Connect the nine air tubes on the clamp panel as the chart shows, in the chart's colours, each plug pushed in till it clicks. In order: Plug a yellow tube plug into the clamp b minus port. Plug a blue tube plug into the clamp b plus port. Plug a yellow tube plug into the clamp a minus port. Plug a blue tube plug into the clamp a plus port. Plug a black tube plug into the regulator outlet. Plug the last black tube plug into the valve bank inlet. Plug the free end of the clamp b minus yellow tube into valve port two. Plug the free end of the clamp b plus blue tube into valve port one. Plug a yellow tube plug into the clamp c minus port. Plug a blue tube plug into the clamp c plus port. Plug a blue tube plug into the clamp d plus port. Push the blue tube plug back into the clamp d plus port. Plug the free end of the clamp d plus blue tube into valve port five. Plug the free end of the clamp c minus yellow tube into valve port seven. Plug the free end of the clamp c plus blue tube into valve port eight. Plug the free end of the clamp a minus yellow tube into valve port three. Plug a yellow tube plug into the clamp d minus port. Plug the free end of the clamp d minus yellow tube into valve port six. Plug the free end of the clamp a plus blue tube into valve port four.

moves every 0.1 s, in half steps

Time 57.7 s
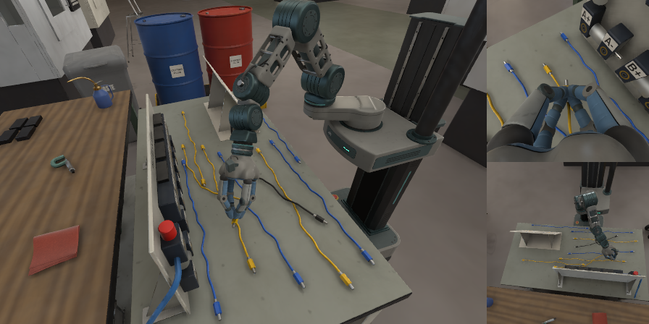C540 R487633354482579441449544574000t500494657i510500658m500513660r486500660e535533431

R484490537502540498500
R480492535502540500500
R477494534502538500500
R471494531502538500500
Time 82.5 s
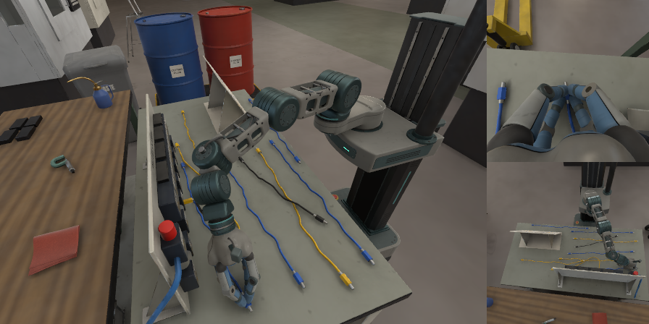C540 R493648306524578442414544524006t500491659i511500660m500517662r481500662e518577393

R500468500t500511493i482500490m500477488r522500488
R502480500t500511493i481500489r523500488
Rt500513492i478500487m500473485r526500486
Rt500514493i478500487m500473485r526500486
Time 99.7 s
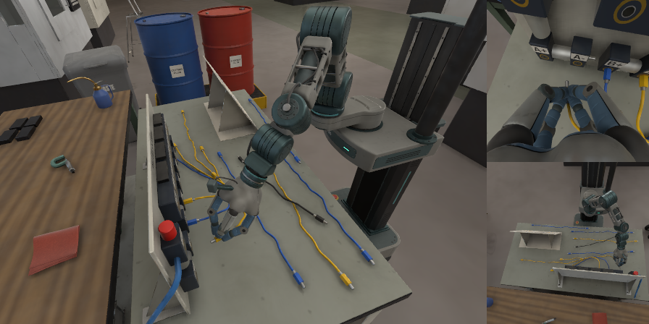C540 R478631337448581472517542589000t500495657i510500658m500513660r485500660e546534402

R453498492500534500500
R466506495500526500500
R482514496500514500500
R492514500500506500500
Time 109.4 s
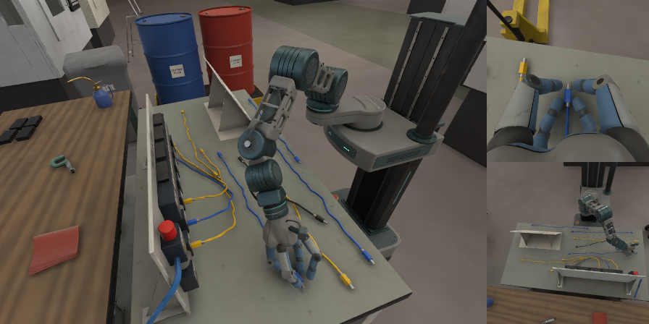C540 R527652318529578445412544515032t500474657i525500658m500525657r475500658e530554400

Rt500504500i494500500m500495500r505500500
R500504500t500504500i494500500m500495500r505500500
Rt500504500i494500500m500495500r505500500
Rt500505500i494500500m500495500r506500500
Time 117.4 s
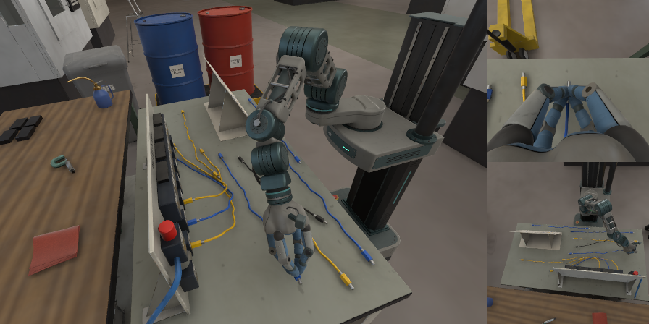C540 R523639317517578440417544534002t500493658i509500659m500515660r487500660e535544405

R474482505502540500500
R470482506502540500500
R471482504502540500500
R471484502502540500500
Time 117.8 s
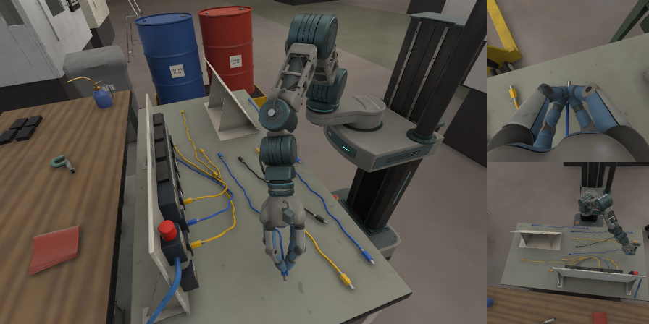C540 R517636318499579438431544557002t500493658i509500659m500515660r487500660e540538407

R469486502502540500500
R467486501502540502500
R467486501502538502500
R465488499500538500500
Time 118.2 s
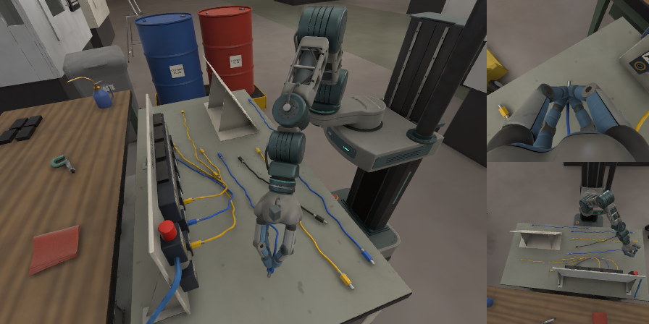C540 R509633319482579442449543575002t500493658i509500659m500515660r487500660e545535406

R463490500502540500500
R462492498502540500500
R462492496502540500500
R458494497502540500500
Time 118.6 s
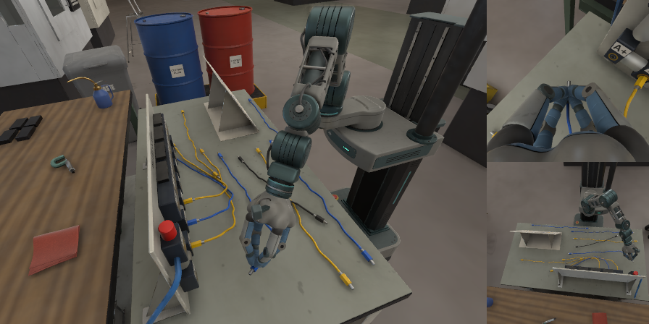C540 R501631318467580450473543586002t500493658i509500659m500515660r487500660e548535402

R458494497502540500500
R456496497502540500500
R456496495500540500500
R455498492500540500500
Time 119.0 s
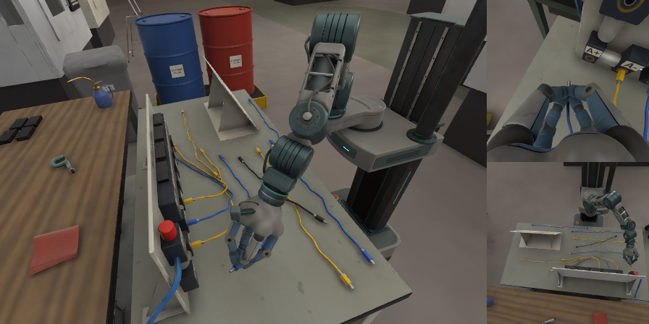C540 R491631318455581462499542591002t500493658i509500659m500515660r487500660e549537395

R452498494502540500500
R451500492502540500500
R451500492500540500500
R460506494500532500500
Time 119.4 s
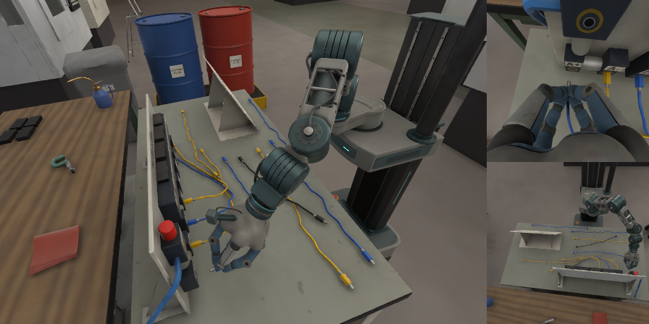C540 R480631317446581477525542587002t500493658i509500659m500515660r487500660e549543385

R474514497502520502500
R486516499502510502500
R494512499500506500500
R496506501
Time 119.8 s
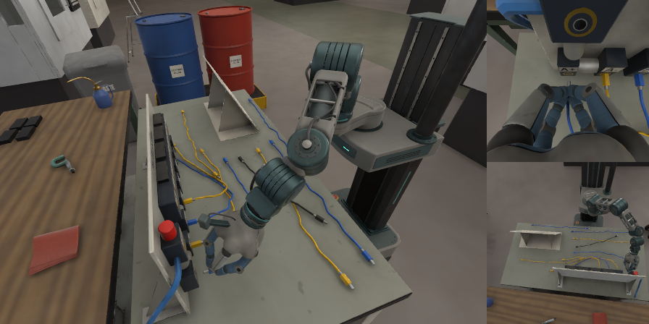C540 R477634317445581482532541585002t500493658i509500659m500515660r487500660e548547381

R498504500
hold
hold
R500500500
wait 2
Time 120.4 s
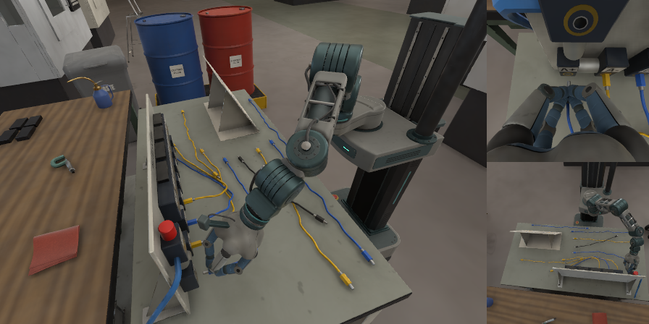C540 R477634316445581481532541585002t500493658i509500659m500515660r487500660e548548380

hold
R496500499500496500500
R490498498500492500500
R486498497500490500500
R486498497500490500500
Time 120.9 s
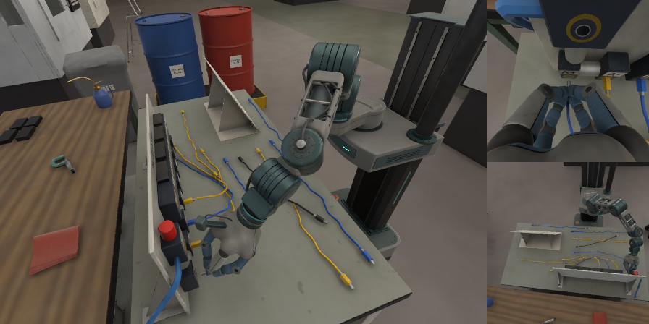C540 R476634316446581479528541587002t500493658i509500659m500515660r487500660e547548381

R487498495500492500500
R485498495
R483500494
R483500494
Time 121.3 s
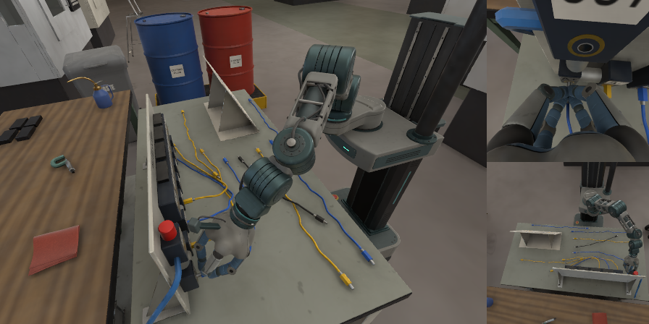C540 R473634315447581477525541588002t500493658i509500659m500515660r487500660e544549382

hold
R492498498
hold
hold
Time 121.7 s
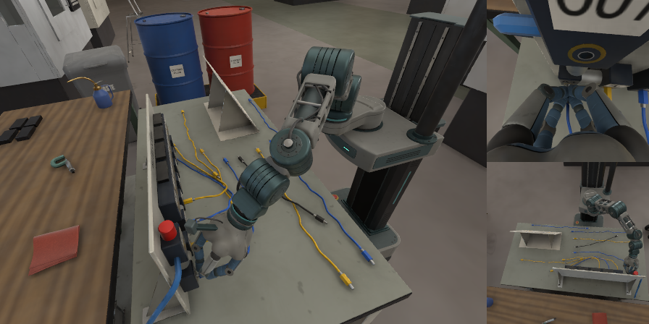C540 R472634315447582478525540588002t500493658i509500659m500515660r487500660e544550381

hold
R487498495
R481498494
R477496493498500500500
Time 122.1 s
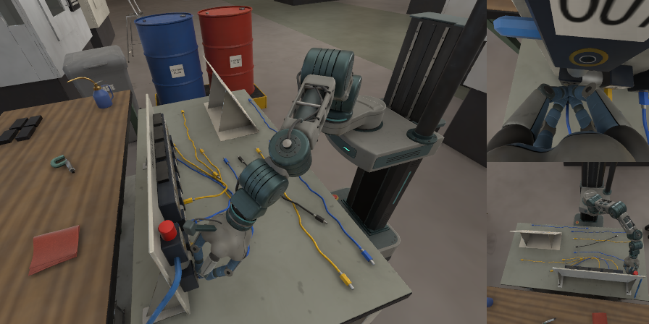C540 R471634314447582478525540588003t500493658i509500659m500515660r487500660e543551381

R475496495498500498500r544500465
R478496495497500504500
R481496494496500511500
R483498494492500519500e504502509
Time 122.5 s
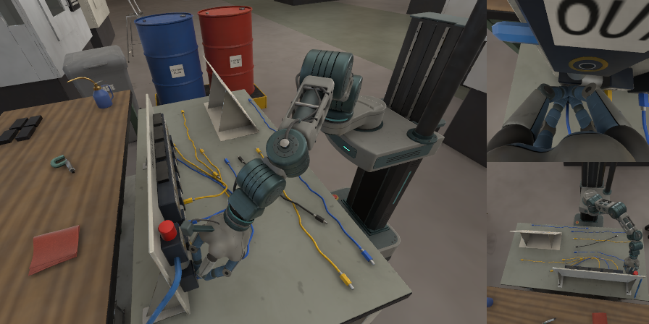C540 R471634314447582478525540588003t500493658i509500659m500515660r487500660e543551380

R484498497487500524500e506500509
R486498497486500526500
R490498498488500526500
R492498498
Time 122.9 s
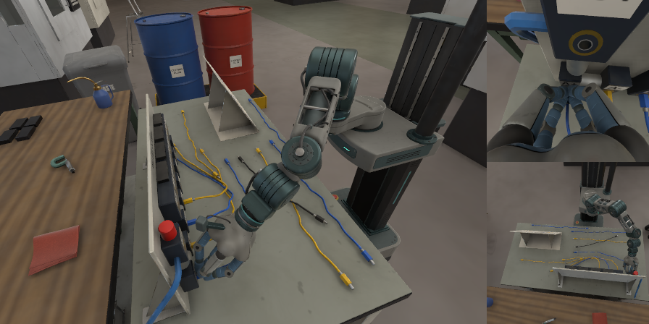C540 R471634314436571472518549585003t500493658i509500659m500515660r487500660e546550382

R494498501494500509500
R494496501
hold
hold
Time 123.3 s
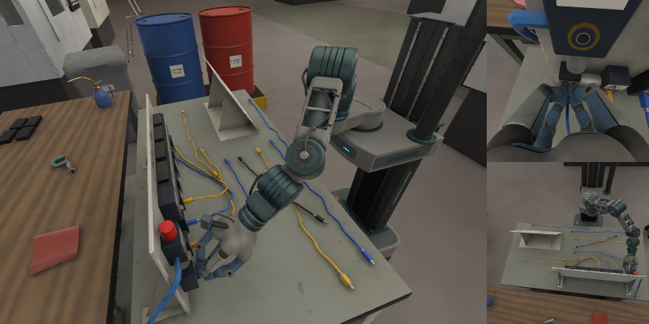C540 R471634314434569471516551585003t500493658i509500659m500515660r487500660e547550382

hold
R494496501t500523483i464500471m500460470r540500469
Rt500506493i483500486m500479484r521500484
R496496501t500486501i508500497m500502495r496500495
R498496502t500482501i517500500m500511498r487500498
R504498503t500484502i515500501m500512499r487500499
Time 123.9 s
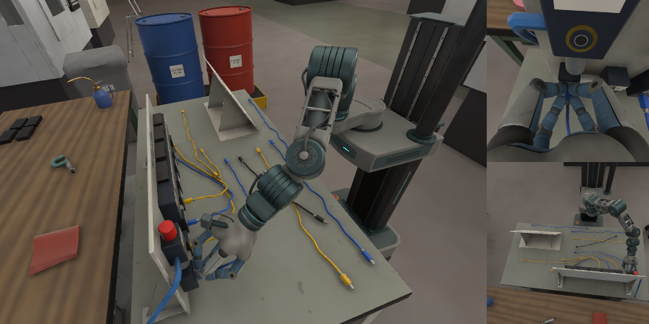C540 R471634315433569471516551584021t500481657i517500656m500521657r479500657e547550382

R504498501t500488501i514500502r488500500
R502496500t500492500i511500501m500504500r496500500
R505490503t500494500i510500502m500500501
R509482506t500495500i510500502m500499500r502500500
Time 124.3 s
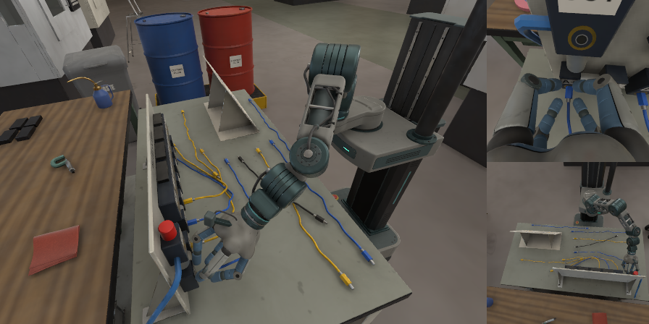C540 R472633315433568471516552584036t500472657i525500656m500527657r472500657e548549383

R515476507t500503499i499500500m500495498r504500498
R523468507t500511497i485500495m500486494r513500495
R532464511t500518493i473500488m500476488r523500489
R541472521500490500500t500518491i472500484m500475485r526500485
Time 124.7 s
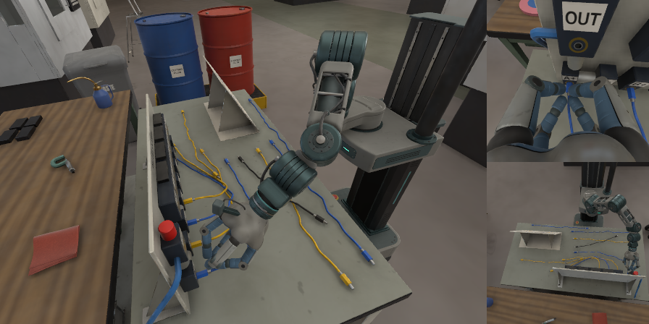C540 R478626317433568470515552584007t500485652i511500650m500511650r489500651e551543386

R548484533500478498500t500492504i512500505m500512505r489500505
R558494545502470498500
R565496550502464498500
R569496549501462496500i507500503m500507503
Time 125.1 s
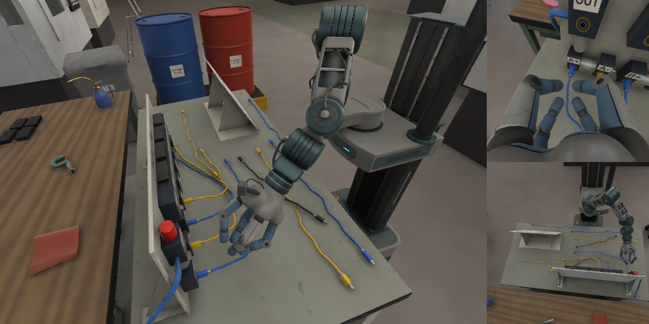C540 R491624326442568456496551586031t500474657i525500657m500524657r475500657e554534399

R565496552501462496500
R563498552503460496500
R561498552503460496500
R559500551503460496500
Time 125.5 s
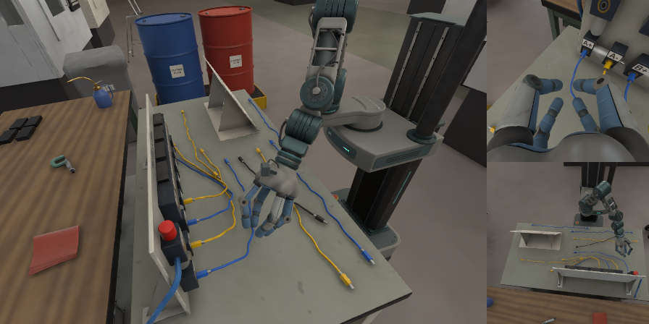C540 R504623336457570443473550582033t500474658i526500658m500526657r474500657e555527416

R555502550502460498500
R553504550502460498500
R551504550501460496500
R549506551501462496500
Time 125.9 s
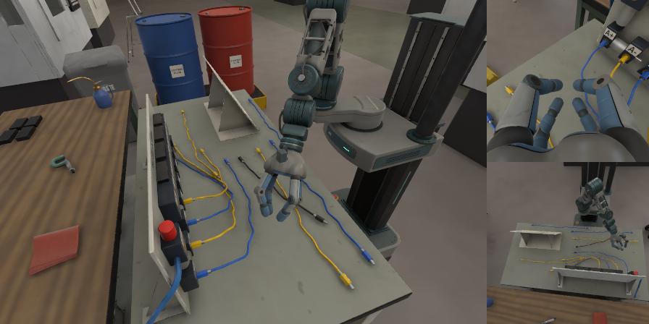C540 R516624346474571434452550572033t500474658i526500658m500526657r474500657e554524430

R545508550502460498500
R543510550502460498500
R540512551503460496500
R538514551503460496500
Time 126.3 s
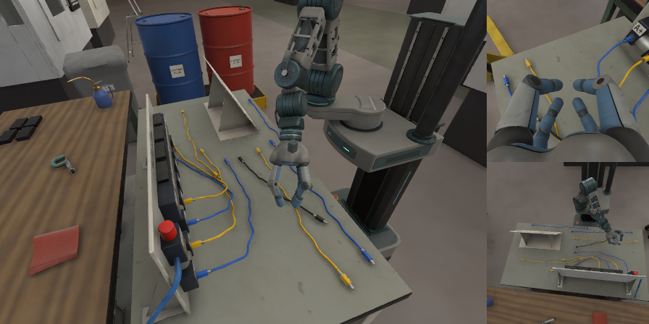C540 R525626357493572431434549557033t500474658i526500658m500526657r474500657e552524440

R534516550502460498500
R530518551502460498500
R528518551502460498500
R526520550500460498500
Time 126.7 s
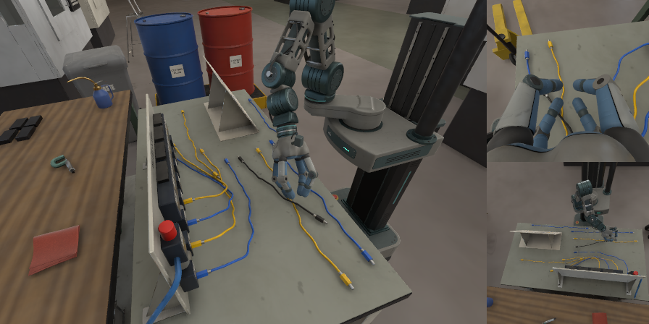C540 R532630368512573433421548538033t500474658i526500658m500526657r474500657e547525446

R526522550500460498500
R522522552502462500500
R518522549502462500500
R515518538502470498500
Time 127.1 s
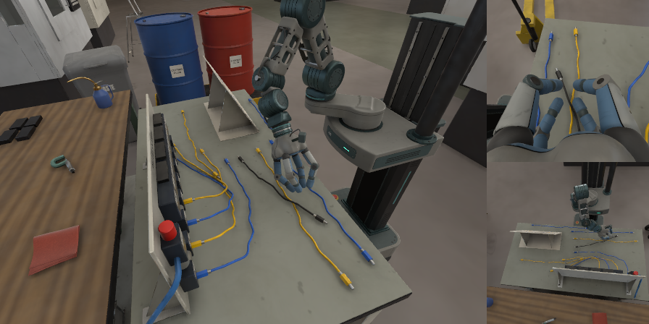C540 R537634377527574439414547518033t500474658i526500658m500526657r474500657e541529449

R509512526502480498500
R505506515500488500500
R502504509500494500500
hold
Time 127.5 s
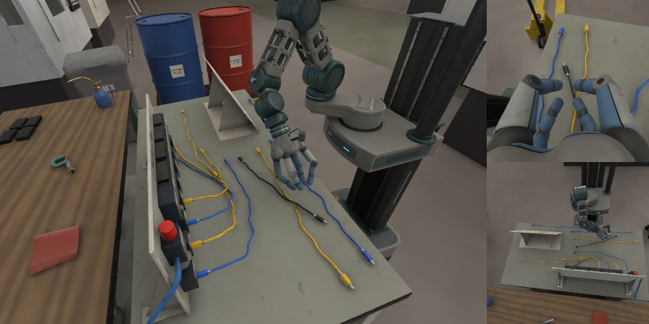C540 R538636381534574442412547509033t500474658i526500658m500526657r474500657e538530449

R500502500502498500500
R502500500
hold
R500500500
hold
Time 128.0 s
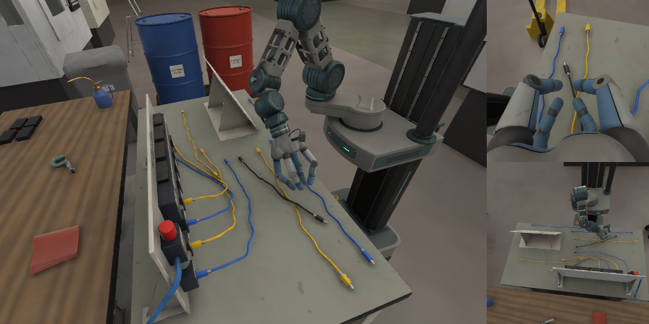C540 R538636381534575443412547509033t500474658i526500658m500526657r474500657e539530449

hold
hold
R512508480500490500500
R525516458502478500500
R533524440504470503500
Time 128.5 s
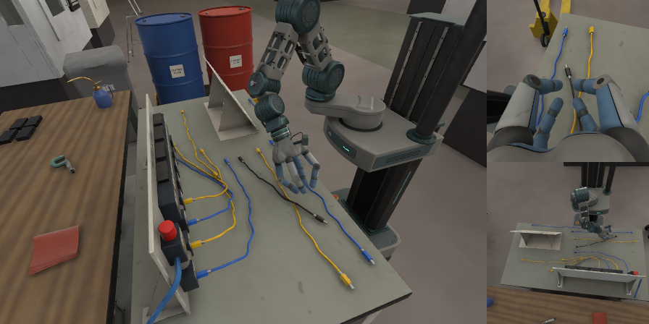C540 R541638377538575446412547502033t500474658i526500658m500526657r474500657e537532444

R536526436505470503500
R537528438504470503500e492526429
R534530444503474505500e497532436
R524536462502484502500e494530450
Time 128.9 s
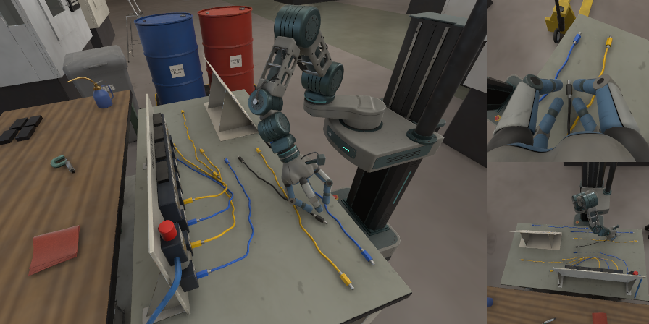C540 R548644365547578458412545485033t500474658i526500658m500526657r474500657e535538429

R516540481500492502500
R508536493
R503526496
hold
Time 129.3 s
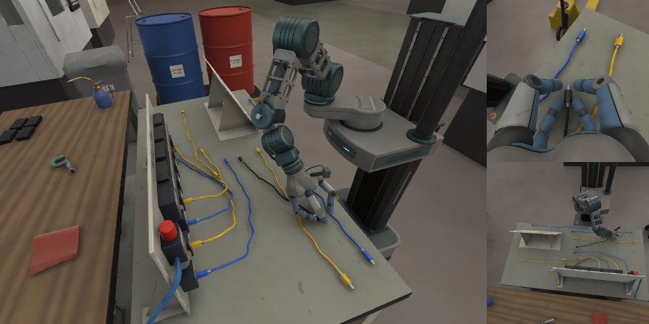C540 R551651362548578459412544481033t500474658i526500658m500526657r474500657e533542423

R498504500
hold
R500500502
hold
Rt500505500i495500500m500495500r505500500
R500502500
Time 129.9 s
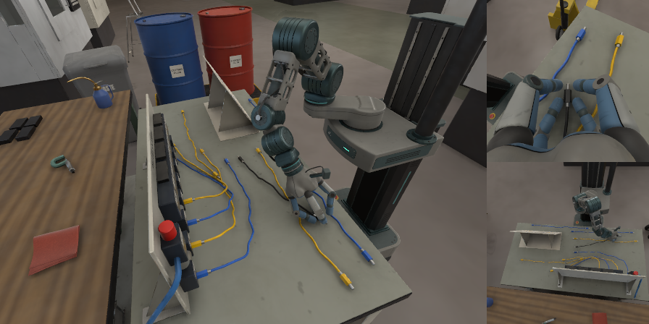C540 R551651362548578459412544481031t500475658i525500658m500525657r475500657e533543423

R500504500t500506500i495500500m500495500r505500500
Rt500505500i495500500m500495500r505500500
R500502500t500505500i495500500m500495500r505500500
R500502500t500506500i495500500m500494500r506500500
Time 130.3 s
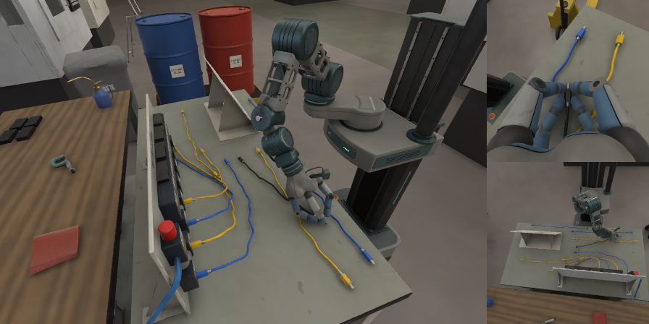C540 R551652362548578459412544481019t500482658i519500658m500521658r479500658e533543423

Rt500506500i495500500m500493499r507500499
Rt500506500i495500500m500492499r508500499
Rt500506500i494500500m500491499r509500499
R502500498t500506500i494500500m500490498r509500498
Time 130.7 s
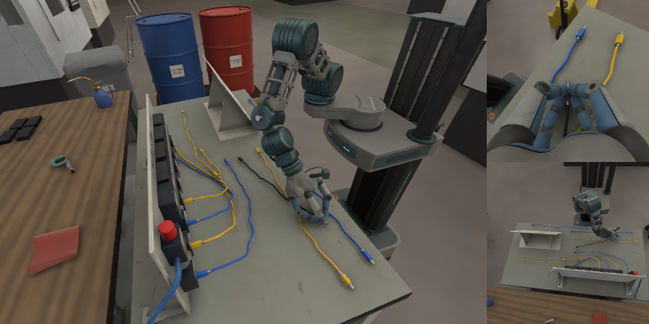C540 R550652362548578459412544481011t500489658i513500658m500519660r481500660e533543423

Rt500505499i494500499m500489497r511500497
R502502498t500504499i493500499m500487497r512500497
Rr513500497
Rt500504498i494500497m500489495r511500495
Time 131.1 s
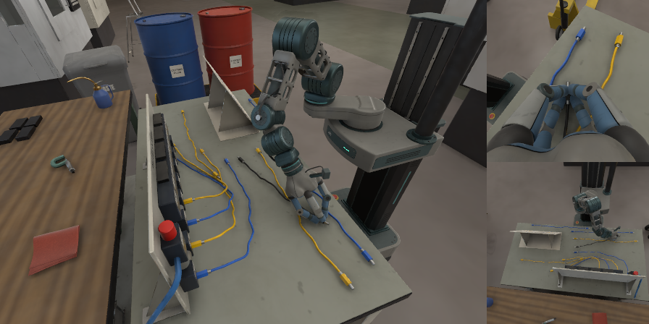C540 R550651362548578459412544482008t500491659i512500660m500518662r482500662e533543423

R502500500t500508496i489500494m500483492r516500492
R502496500t500510494i485500491m500479489r521500489
R502486500t500511494i483500491m500477488r523500488
R500478500t500511494
